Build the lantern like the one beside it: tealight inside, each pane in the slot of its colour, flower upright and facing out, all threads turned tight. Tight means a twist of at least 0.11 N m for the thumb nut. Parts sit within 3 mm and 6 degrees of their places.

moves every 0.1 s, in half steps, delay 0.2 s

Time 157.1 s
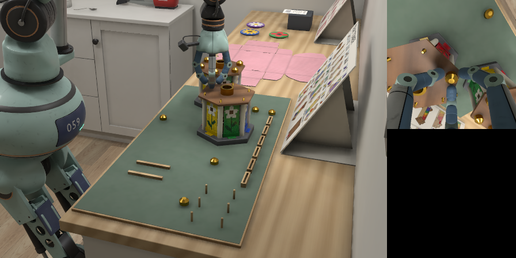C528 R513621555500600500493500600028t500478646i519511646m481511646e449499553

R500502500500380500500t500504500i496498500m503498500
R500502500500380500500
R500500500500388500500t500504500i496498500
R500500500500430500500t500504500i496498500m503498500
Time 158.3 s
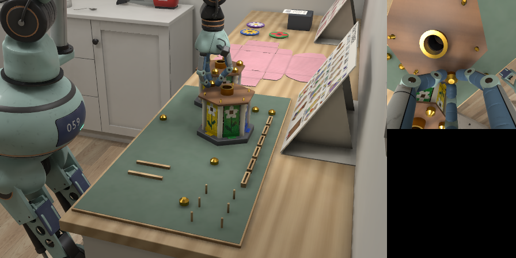C528 R513621555500600500403500525017t500483646i514508646m486509646e449499553

R500500500500618500500t500508497i489495495m508494495
R500500500500622500500t500509496i488494494m510493494
R500500500500622500500
R500500500500622500500
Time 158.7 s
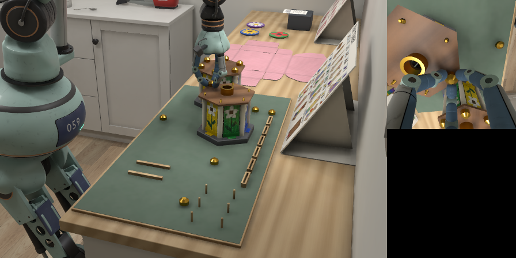C528 R513621555500600500454500589017t500484646i514508646m486509646e449499553

R500500500500618500500i488494494
R500500500500618500500
R500500500500620500500
R500500500500622500500
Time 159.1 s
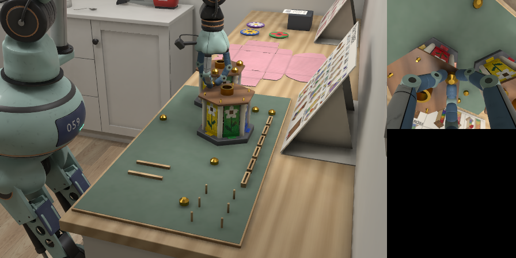C528 R513621555500600499541500591017t500484646i514508646m486509646e449499553

R500500500502618499500
R500500500502618499500
R500498500500620500500
R500500500500620500500
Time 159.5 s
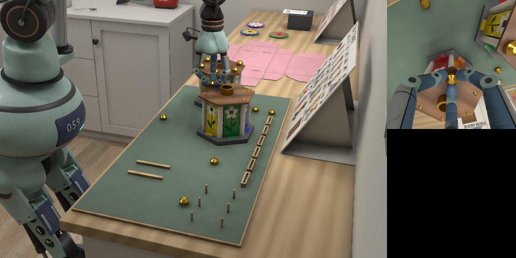C528 R513622555500600500597500525017t500484646i514508646m486508646e449499553

R500500500500620500500
R500498500500620500500
R500500500500618500500i487495494
R500500500502620499500
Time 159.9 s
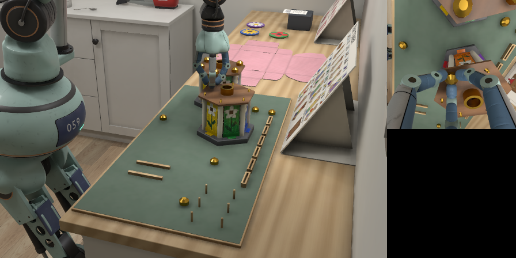C528 R513622555500600499580500440017t500484646i514508646m486508646e449499553

R500498500502618499500
R499498498500622500500
R500500500500622500500
R498500501500618500500
